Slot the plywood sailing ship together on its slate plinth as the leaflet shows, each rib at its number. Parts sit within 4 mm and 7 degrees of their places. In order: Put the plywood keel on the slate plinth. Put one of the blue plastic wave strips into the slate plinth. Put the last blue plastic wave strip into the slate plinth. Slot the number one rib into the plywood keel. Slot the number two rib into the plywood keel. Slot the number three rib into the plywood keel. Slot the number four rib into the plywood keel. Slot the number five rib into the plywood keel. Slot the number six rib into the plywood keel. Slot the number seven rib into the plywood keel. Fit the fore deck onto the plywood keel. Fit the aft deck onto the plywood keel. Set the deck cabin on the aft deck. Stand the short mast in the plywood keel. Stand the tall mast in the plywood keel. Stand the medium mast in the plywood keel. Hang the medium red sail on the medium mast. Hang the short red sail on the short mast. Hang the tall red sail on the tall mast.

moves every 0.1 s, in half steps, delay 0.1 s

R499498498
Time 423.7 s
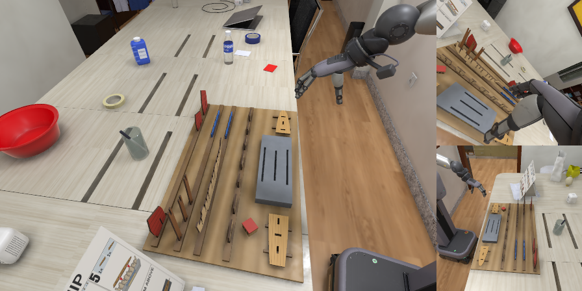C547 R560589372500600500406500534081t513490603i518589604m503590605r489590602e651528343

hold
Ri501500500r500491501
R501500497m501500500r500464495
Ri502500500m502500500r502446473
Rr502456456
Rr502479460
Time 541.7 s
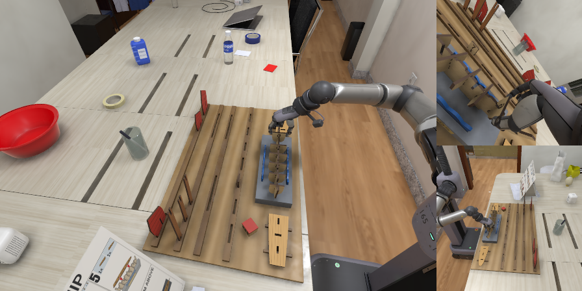C547 R548647401497600502402497517028t514511605i513566605m505537553r492536547e645617405

R499504498
R499510498
R499512498499500503500
R500514500
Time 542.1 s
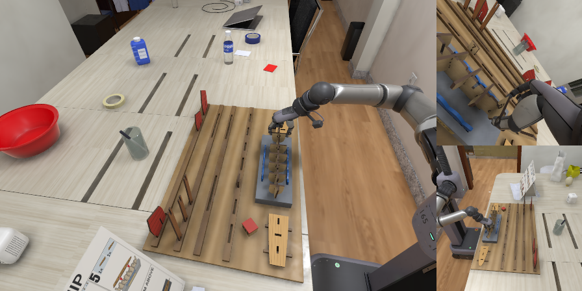C547 R548648401497600502402497517028t514511605i513566605m505537553r492536547e646617405

R500514500t499513498
R500514500501500502500
R499512498
R499510498
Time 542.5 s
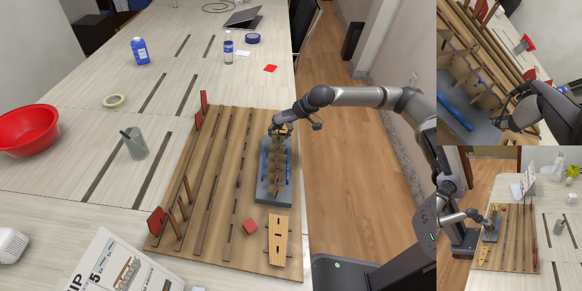C547 R548650401495600501402495517028t513511605i513566605m505537553r492536547e646618405

hold
hold
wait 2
Rt500507499i500493499
R499498498t500501500i500499500
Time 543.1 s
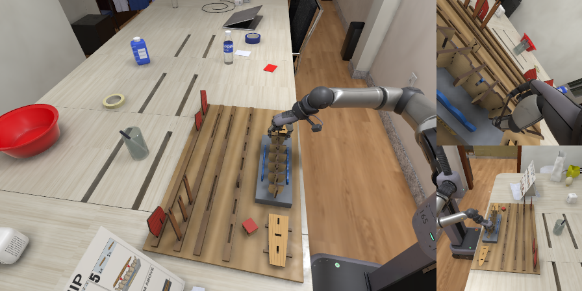C547 R548651401495600501402495517028t513511604i513566605m505537553r492536547e647618404

Rt500499500i500501500
Rt500497500i500503500
Rt500496500i500503500
Rt500493500i500507500m500500502r500499502
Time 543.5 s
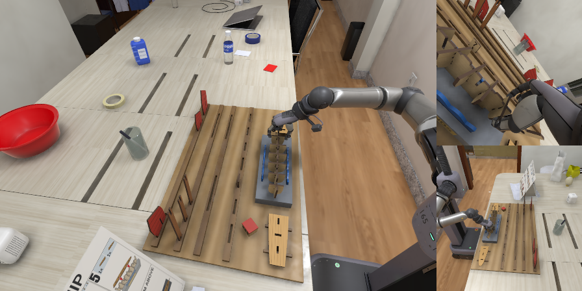C547 R548651401495600501402495517031t513509604i513568605m505537553r492536547e647618404

Ri500508500m500500505r500499504
Ri500506500r500498505
Rm500500505r500499505
R502490495500502500500t500505500i500495500m500499505r500499505
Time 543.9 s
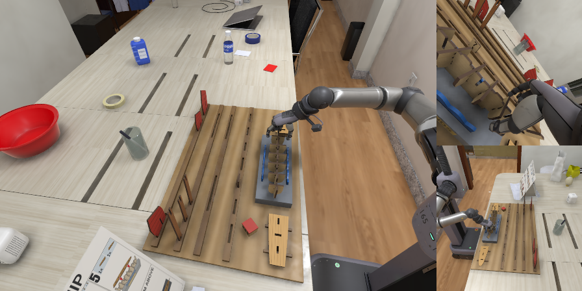C547 R548651401495600501402495517041t513503605i513576605m505537557r492534550e647618404

R505478485500506500500t500505500i500495500r500500504
R503468477500514500500t500505500i500495500m500500503
R500464470502522499500t500501500
R491466463502532499500t500506500i500494500m500500499r500500499
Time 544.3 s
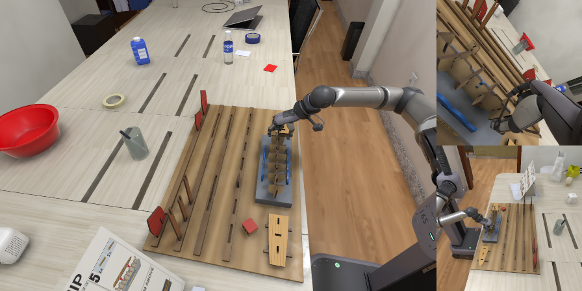C547 R548649400495600502402495520034t513507605i513571605m505536562r492534555e647618405

R479470455502542499500t501500500i500498500m499500500r499500500
R465476447501552497500t500505500i500494500m500500499r500500499
R455484443503560497500t500499500i500502500m500500501r500500501
R446492442503566497500
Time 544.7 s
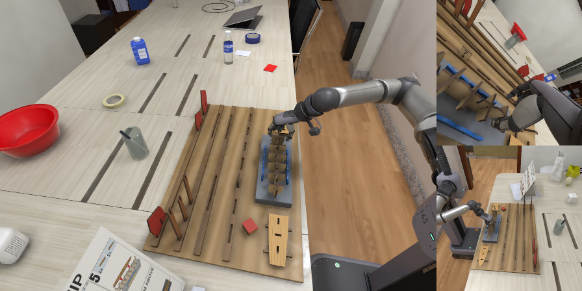C547 R546644393497600503409496541030t513510605i513567605m505536562r491534555e639608408

R439502443503568497500
R435508443501568497500
R430512442501568497500
R430516442499568498500
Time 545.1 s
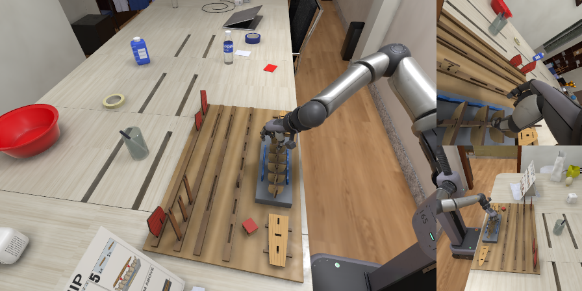C547 R537644385501600505430497571031t513509605i513569605m505536563r492534556e615581405

R431518444499570498500
R434522445499568498500
R435524447501568497500e380514414
R437526448498566496500
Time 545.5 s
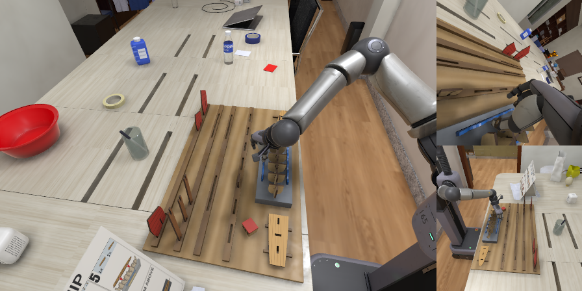C547 R526647376505600504462499593031t513509605i513569605m505536563r492534556e591573392

R441530451498566496500
R447532455498560496500
R453532461499550498500
R464536470500538500500
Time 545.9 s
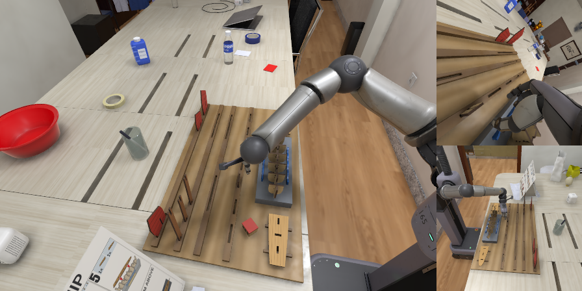C547 R516652368508600501499499600031t513509605i513569605m505536563r492534556e574578378

R476540478498526501500
R486536486498516501500
R492524492
hold
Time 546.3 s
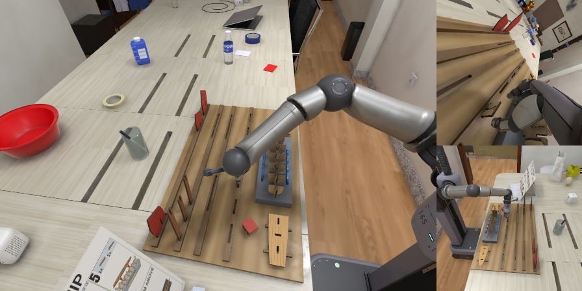C547 R511658364509600498517500599031t513509605i513569605m505536563r492534556e567585369

hold
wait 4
R504496498
hold
hold
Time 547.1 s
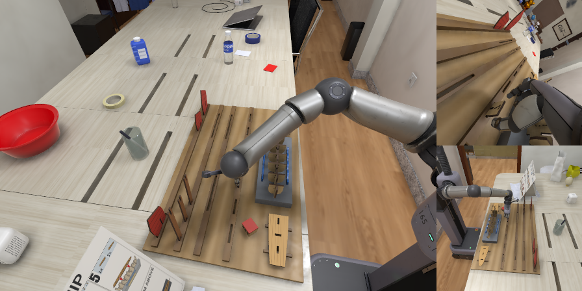C547 R510660364509600498518501598031t513509605i513569605m505536563r492534556e566586369

hold
hold
R501510497t500509500i500492500
R501522497503502501500t500503500i500498500e496520502
R501522497t500507499i500493499m500500498r500500498e496520500
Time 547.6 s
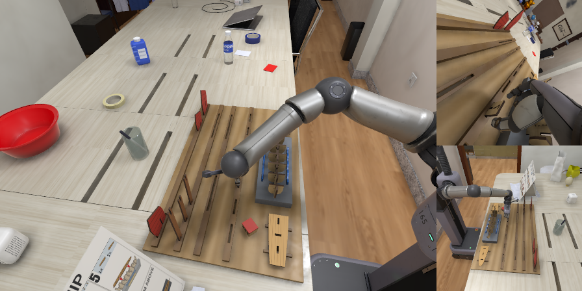C547 R510660364509600498518501598029t513510605i513568605m505536563r492534556e566586369

Rt500504500i500495500m500500499r500500499
R502504499500500500500m500500501
Rt500503500i500496500m500500501r500500501
Rt500502500i500498500
